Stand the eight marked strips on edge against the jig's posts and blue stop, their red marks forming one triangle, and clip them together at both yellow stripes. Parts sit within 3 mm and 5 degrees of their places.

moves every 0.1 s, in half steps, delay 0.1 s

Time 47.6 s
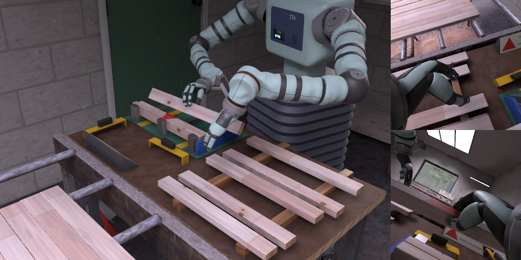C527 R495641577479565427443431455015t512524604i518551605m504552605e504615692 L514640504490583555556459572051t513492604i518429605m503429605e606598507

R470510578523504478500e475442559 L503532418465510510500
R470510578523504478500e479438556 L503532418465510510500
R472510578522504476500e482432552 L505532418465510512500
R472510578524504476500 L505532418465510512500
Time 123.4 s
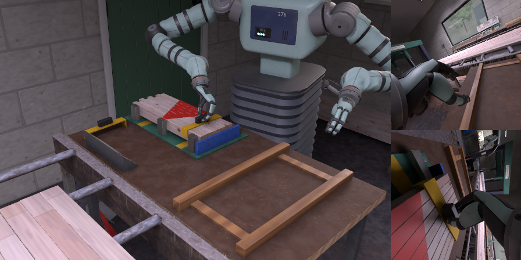C527 R508658585469589466568495426010t512526604i518549605m504550605e460603672 L600634517454583469513540591051t513492604i518429605m504429605e688616587

Rt504522492m500493497
Rt504523491i499486494
hold
R499500504t504522491
R499494504
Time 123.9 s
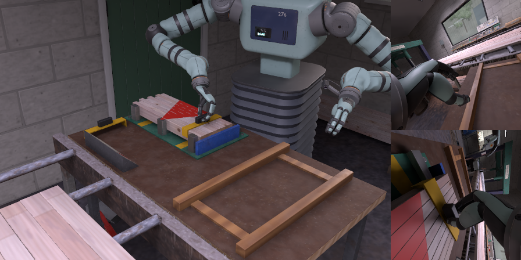C527 R508658586470589466568495426010t513527604i518549605m504550605e460602672 L600635517454583470513540591051t513492604i518429605m504429605e688617586

R499492506
R499494506
R499500506
R501504504
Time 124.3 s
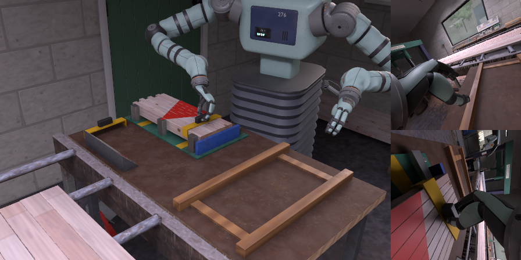C527 R507658586470589467568496426010t513527604i518549605m504550605e460602673 L600635516454583470513540591051t513492604i518429605m504429605e688616587

R501504504
R501504504
hold
Rt504522491i499485494m500492496
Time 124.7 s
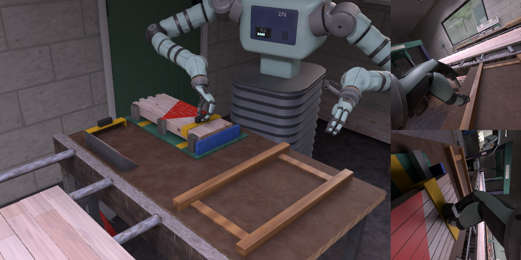C527 R507658586469589467568496426012t513526604i518550605m504551605e460602673 L600635517454583470513540591051t513492604i518429605m504429605e688616587

Rt503517494i499488496m500494497
R501502504t501506499i500496499m500498499
R501500504t500499500i500501500m500501500
R500496502t500499500i500501500m500501500
R500490502t500498500i500502500m500502500
R499472504t500498500i500502500m500502500
R490456504t500495500i500507500m500506500
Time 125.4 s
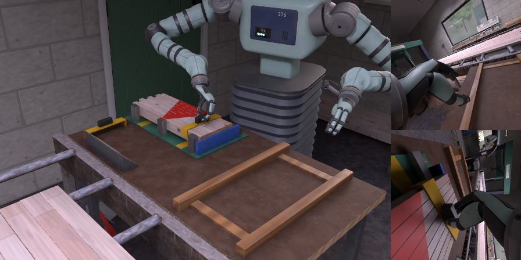C527 R507654586470589467568496426017t512524604i518553606m504553605e459600673 L600635517454583470513540591051t513492604i518429605m504429605e688616587

R459460507t500490500i500513499m500511500
R425472512t500487500i500517499m500514500
R403486516500498502500t500490500i500511500
R397494517502498502500
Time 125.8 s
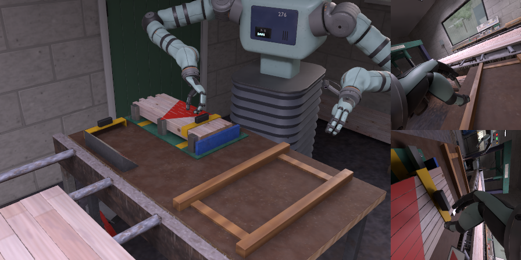C527 R493649588469589467568496427042t512513604i518568605m504566605e455587679 L600635517454583470513540591051t513492604i518429605m504429605e688616587

R407498515502498500500
R421498511e495442507
R435498509e496450503
R447498509502500502500e498462500
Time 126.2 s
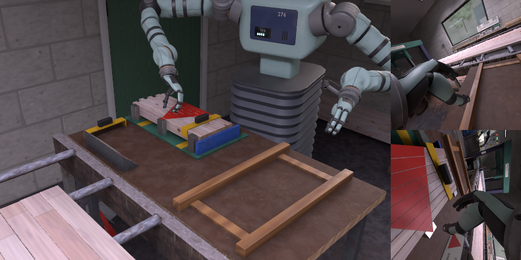C527 R475649591470589467569496427045t512510604i518569605m504568605e454575682 L600635517454583470513540591051t513492604i518429605m504429605e688616587

R457498509502498502500
R463498508
R468498505
R470500505
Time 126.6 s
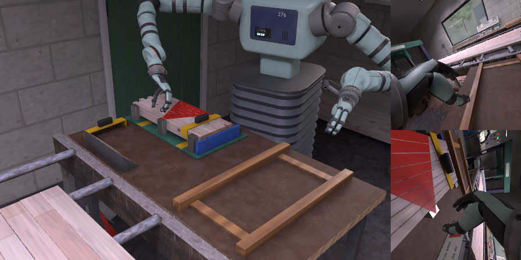C527 R465650592470590468569497428045t512510604i518569605m504568605e454569681 L600635517454583470513540591051t513492604i518429605m504429605e688616587

R469500507
R465500508
R457502509
R445506509500498502500
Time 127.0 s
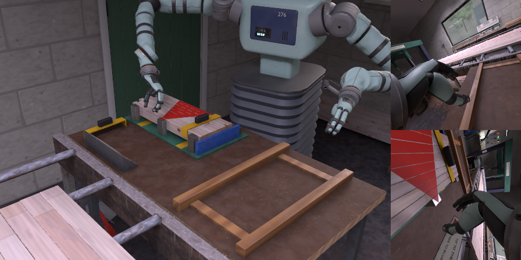C527 R458650593470590468569498428045t512510604i518569605m504568605e454572684 L600635517454583470513540591051t513492604i518429605m504429605e688616587

R429508512
R415512514
R407516513502498502500
R403520514
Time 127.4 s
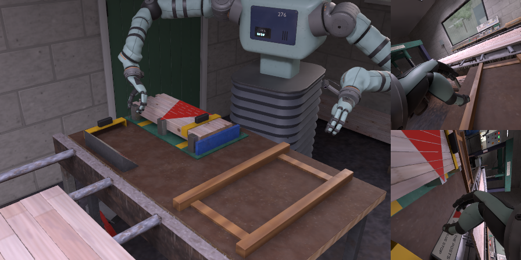C527 R439654596470590468571499429045t512510604i518569605m504568605e455581686 L600634517454583470513540591051t513492604i518429605m504429605e688616587

R407520513500498502500
R417520512e508554472
R435516511e507550470
R453512510502500502500e508536472
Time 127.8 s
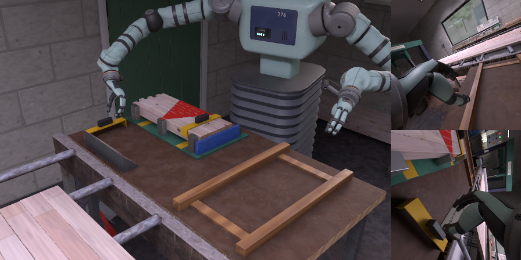C527 R420659599470590468572499430045t512510604i518569605m504568605e456592681 L600634517454583470513540591051t513492604i518429605m504429605e688616587

R475504506e505518481
hold
hold
hold
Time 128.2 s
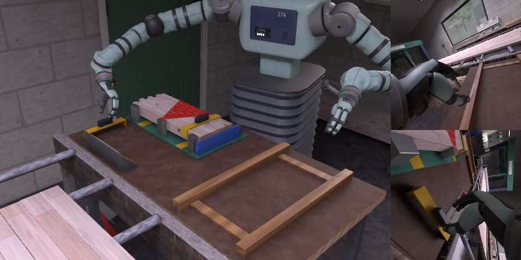C527 R417659599470590468572500430045t512510604i518569605m504568605e457594679 L600634517454583470513540591051t513492604i518429605m504429605e688616587

hold
hold
R502496500
R504496499
hold
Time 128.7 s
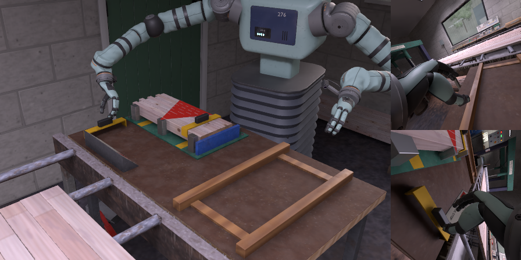C527 R418659599470590469572500430045t512510604i518569605m504568605e457594679 L600635517454583470513540591051t513492604i518429605m504429605e688616587

hold
hold
R496510499t500506500i500494500m500494500
R491524495500502500500t500512500i500489500m500489500e511530480
R493526495t500512500i500488500m500488500e511532478
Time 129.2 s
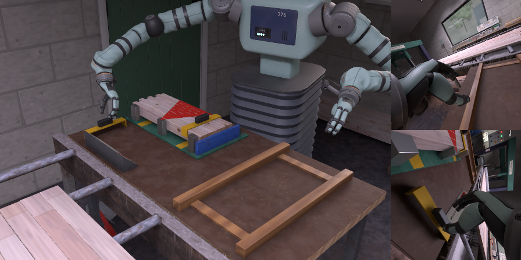C527 R417662598470590469571500430036t512515604i518564606m504563606e458597676 L600635517454583470513540591051t513492604i518429605m504429605e688616587

R495524497t500511500i500487500m500488500
R496518499t500510500i500494500m500494500
R498514498t500503500i500494500m500494500
Rt501502499i499497499m500499499
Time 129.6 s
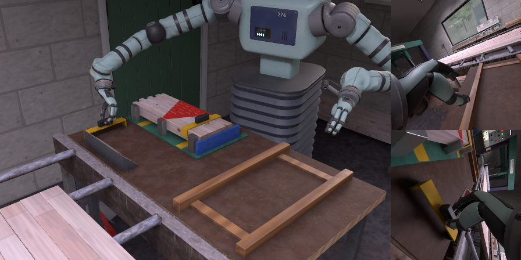C527 R415667598469590469571500430016t512524605i518553606m504553606e459601672 L600634517454583470513540591051t513492604i518429605m504429605e688616587

R502500500t502513495i499490496m500496497
Rt504527487i499482491m500492495
Rt503527487
Rt503524490i499484493m500492497
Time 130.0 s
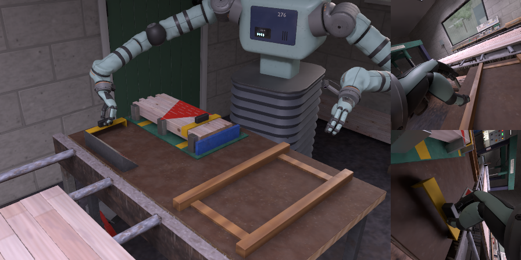C527 R415668597469590469571500430010t513527603i518550604m504551604e460602672 L600635517454583470513540591051t513492604i518429605m504429605e688616587

hold
hold
hold
R502492502
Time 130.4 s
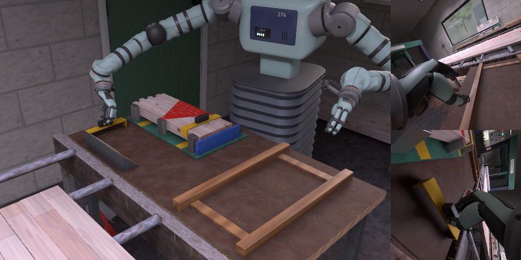C527 R415668597469590469571500430010t513527603i517549604m503550604e460602672 L600634517454583470513540591051t513492604i518429605m504429605e688616587

R502476502
R502454502t503526488i500483492m501492496
R502434502t503529486i499480491m501490496
R504422501t504532483i498478489m501489495
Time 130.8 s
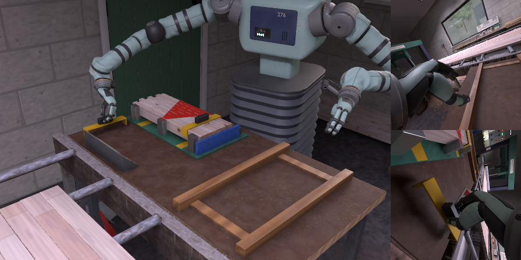C527 R415660597469590469571500430010t513527604i522548604m504551604e458597676 L600635517454583470513540591051t513492604i518429605m504429605e688616587

R509418505500502500500t504534481m500487494
R516420512t505533483i496481490e490450538
R534436523t506531484m500488494e494450552
R552456532t506530485e500454563
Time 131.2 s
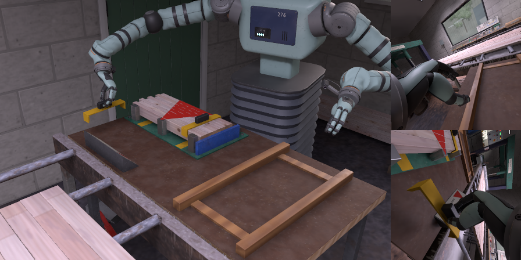C527 R419644600468590469570501429010t511527603i517549604m504551604e456586685 L600634517454583470513540591051t513492604i518429605m504429605e688616587

R566476542t505528486i499482491m500489495e505458566
R575490548500502498500t504527487i500483492m500490496
R582496551m500491496
R586498555500502500500t504526488i495485493
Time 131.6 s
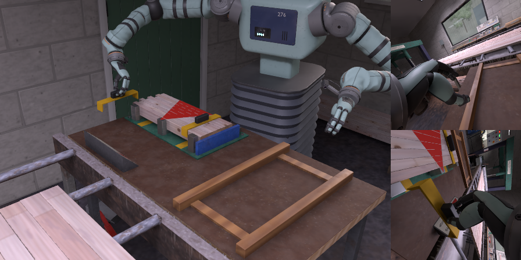C527 R435641609468590470569500428010t512526604i525546604m503551605e458576701 L600634517454583470513540591051t513492604i518429605m504429605e688616587

R586500553500502500500t504525489i492488494
R584504551500502498500t505524490i492489495
R575508548
R568512543t505524490i498486494
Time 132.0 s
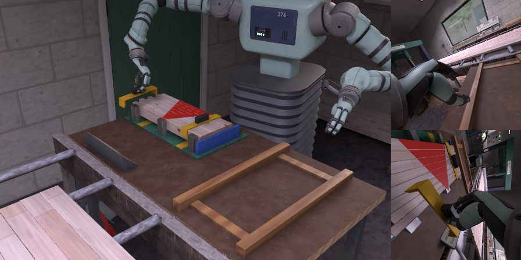C527 R450642619467590470568500427010t512526604i518549605m503550604e462565710 L600634517454583469513540591051t513492604i518429605m504429605e688616587

R563516538500502500500t504526489i499484493
R559518535
R550516530
R538512524t502525489
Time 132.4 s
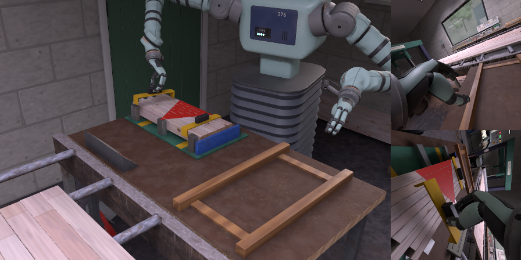C527 R464647628467590470567500426010t514527604i516550605m503549604e464560713 L600635517454583470513540591051t513492604i518429605m504429605e688617586

R523504514
hold
Rt501524490m501493497
hold
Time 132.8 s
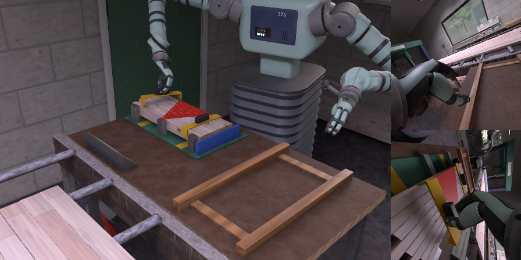C527 R467648630467590470567500426010t514527604i516550605m503549604e465560713 L600635517454583470513540591051t513492604i518429605m504429605e688616586

hold
R500496500502498498500
R500496500506492497500
R498494502508488497500t500523490m500494497
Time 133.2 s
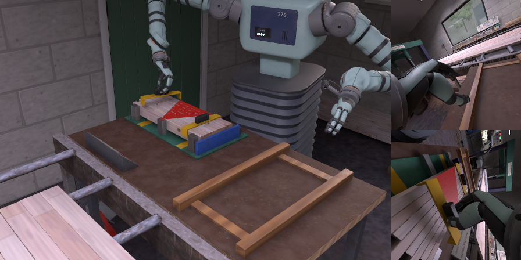C527 R467648630469590471568500427010t514527604i516550605m504549604e464561713 L600635517454583470513540591051t513492604i518429605m504429605e688616586

R498494502507486495500
R498494500507486495500
R498494500506490497500
hold
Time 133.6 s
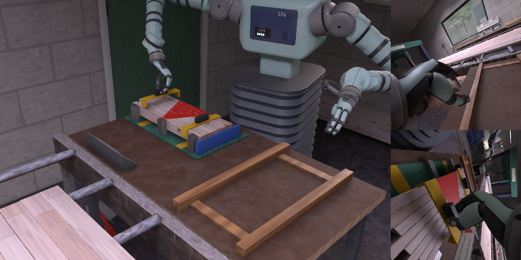C527 R466648630475593473576502435010t512527604i516550605m503550604e464563713 L600635517454583470513540591051t513492604i518429605m504429605e688616586

R502494502502498500500
Rt502524490m501492496
R502496502
R502498502498502500500
